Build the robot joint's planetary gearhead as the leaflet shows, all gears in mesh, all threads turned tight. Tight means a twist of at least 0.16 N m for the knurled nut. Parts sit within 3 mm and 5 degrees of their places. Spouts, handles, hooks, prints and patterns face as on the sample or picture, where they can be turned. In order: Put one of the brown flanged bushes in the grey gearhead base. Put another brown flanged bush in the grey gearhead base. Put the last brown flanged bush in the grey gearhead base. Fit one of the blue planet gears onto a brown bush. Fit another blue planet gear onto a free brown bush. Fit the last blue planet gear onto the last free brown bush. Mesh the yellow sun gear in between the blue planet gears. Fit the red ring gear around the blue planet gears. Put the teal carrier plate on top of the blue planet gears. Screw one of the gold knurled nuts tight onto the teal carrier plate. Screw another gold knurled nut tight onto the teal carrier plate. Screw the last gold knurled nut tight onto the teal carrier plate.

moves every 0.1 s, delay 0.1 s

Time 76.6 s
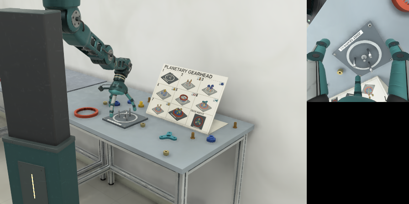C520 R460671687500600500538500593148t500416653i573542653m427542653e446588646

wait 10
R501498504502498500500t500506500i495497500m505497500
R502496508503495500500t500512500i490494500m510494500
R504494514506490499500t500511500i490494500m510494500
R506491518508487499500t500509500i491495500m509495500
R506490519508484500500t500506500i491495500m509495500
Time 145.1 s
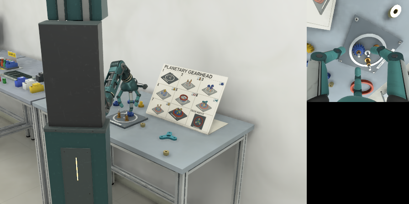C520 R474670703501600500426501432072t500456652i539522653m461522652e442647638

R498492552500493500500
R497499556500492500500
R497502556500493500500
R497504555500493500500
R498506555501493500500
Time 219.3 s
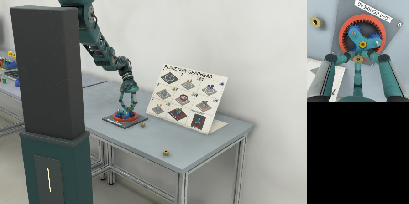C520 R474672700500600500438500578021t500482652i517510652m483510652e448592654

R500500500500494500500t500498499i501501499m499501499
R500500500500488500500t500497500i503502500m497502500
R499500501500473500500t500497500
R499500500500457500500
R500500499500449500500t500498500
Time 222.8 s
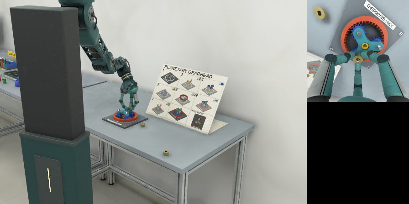C520 R474673700500600500430500571019t500482651i515509652m484509651e447595652

hold
hold
Rt500516491i479487486m521488487
Rt500506498i492495497m507496497
R500499500500499500500t500499500i501500500m499500500
R500499500500498500500t500499500
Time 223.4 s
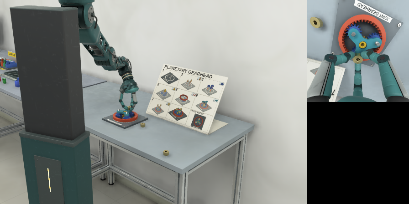C520 R474673700500600500438500579019t500482651i515509652m484509651e448592654

R500499500500494500500t500499499i501501499m499501499
R500500500500488500500t500498499i501501499m499501499
R500500500501472500500t500497500i503501500m497502500
R500500500501457500500t500497500i502501500m498501500
R500500499500449500500
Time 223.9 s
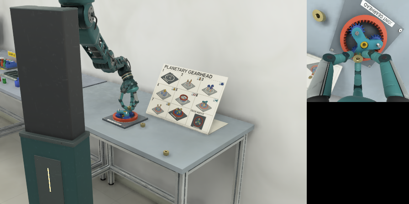C520 R474672701500600500424500564027t500478651i518511652m481511651e446597650

R500500499500448500500t500499500i502501500m499501500
R500501499500447500500t500499501i502501500m498501501
R500501499500447499500t500498501i502501500
R500500499500447499500
R500500499500447500500
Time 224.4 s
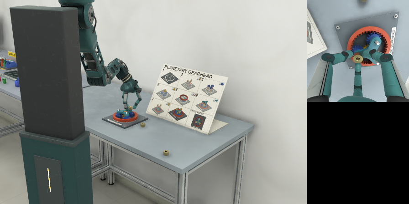C520 R474672701500600500403500478032t500476652i521512652m479512652e442611632

R501500499500447500500
R501500500501451500500
R501500500501468500500
hold
R500500500500498500500
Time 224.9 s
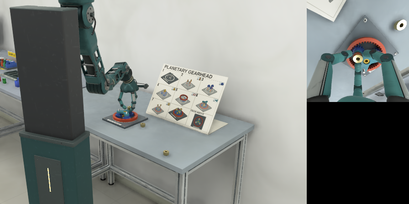C520 R474672701500600500450500413033t500475652i522513652m479512652e444616623

hold
Rt500502500i498499500m502499500
Rt500505500i496498500m504498500
R500501499500501500500
Rt500505500i496498500m504498500
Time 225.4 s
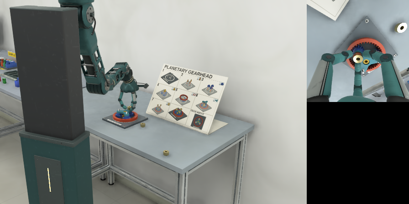C520 R474672701500600500452500412030t500477652i520512652m480512652e444616622

R500500500500502500500t500505500i496498500m504498500
R500500500500508500500t500501500i499500500m501500500
R500500500500517500500t500509495i488493493m512493493
R500500500499531500500t500518490i477487485m523487485
R500500500499544500500t500522488i474485482m527485482
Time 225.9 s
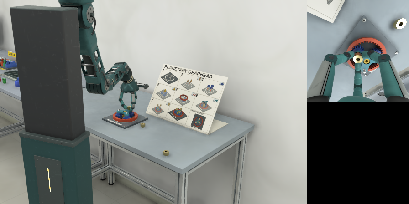C520 R474672700500600501442500419022t500481652i517510652m483510652e443616623

R500499500500550500500t500523487i473484481m528484480
R500499500500551500500t500524486i472484480m529483479
R500499500500552500500
R500499500500551500500
R500499500500551500500
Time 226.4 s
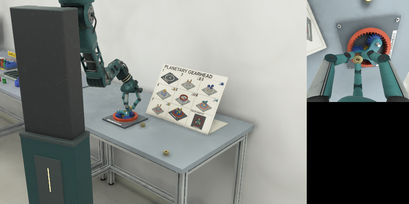C520 R474673700499600500401499490019t500482651i515509651m484509651e442610634

R500498500500551500500
R500499501500552500500
R500498500500549500500
R500498500500531500500
R500498500499513500500
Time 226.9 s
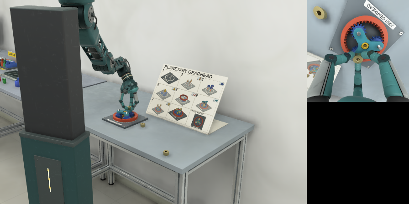C520 R474673700500600501424500565019t500482651i515509651m484509651e447595651

hold
hold
Rt500518491i478487486m523487486
Rt500506497i492495496m508495496
R500498500501499500500t500499500i501500500m499500500
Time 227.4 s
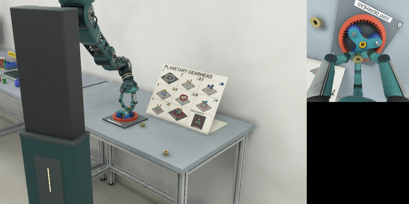C520 R474673700500600500438500578020t500482651i516509651m484509651e448591654

R500499500501498500500t500499500
R500499500500495500500t500499500i501501500m499501500
R500499500500488500500t500498499i501501499m499501499
R500500500500472500500t500497499i502501499m498501499
R499501499500457500500
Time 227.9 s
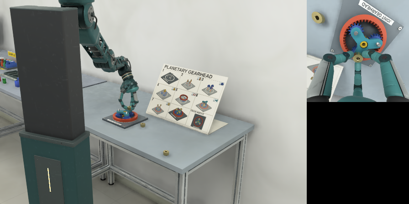C520 R474672701500600501428500570026t500479651i518511651m482510651e447594652

R499501499500449500500t500499500m498501500
R500500499500448500500t500499501i502501501m498501501
R500500499500447500500t500498501m498501501
R500500499500447500500t500498501i502501501m498501501
R501501499500447499500
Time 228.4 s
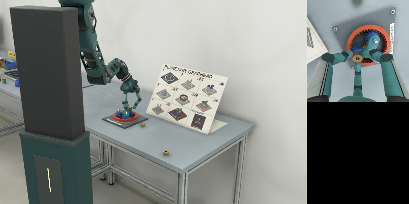C520 R473672700499600500401499487031t500476652i521512652m479512652e443609636

R501500499501447499500
R500500499501448500500
R501500500501451500500
R501500500501468500500
hold
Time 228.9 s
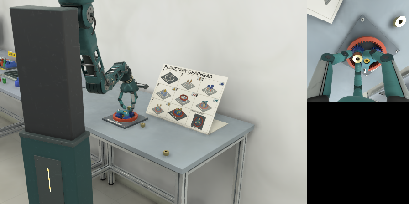C520 R474672701500600501448500415033t500475652i521512652m478512652e443616623

R500500500500498500500
hold
R500500500t500502500i499499500m502499500
Rt500504500i497498500m504498500
R500500499499501500500t500504500
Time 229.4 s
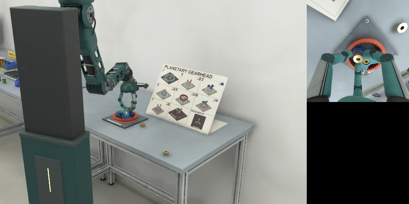C520 R474672701500600501452501412032t500476652i521512652m479512652e444616622

Rt500504500i497498500m504498500
R500500500500502500500t500504500i497498500m504498500
R500500500500508500500t500502500i497498500m504498500
R500500500500517500500t500499500i499500500m499500500
R500501500500531500500t500509496i489494495m512493494
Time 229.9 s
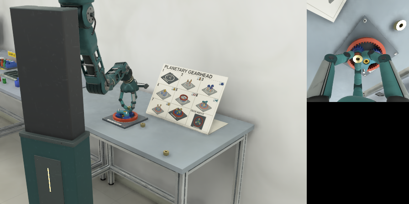C520 R474672700500600500445500417023t500480653i517510652m483510653e444616623

R500501500500544500500t500519490i478488486m523487485
R500500501500550500500t500522488i476486484m526485482
R500500501500551500500t500519490i480488487m522487486
R500499500500552500500t500521489i477486484m525485483
R500499500500552500500t500523487i474484481m528483480
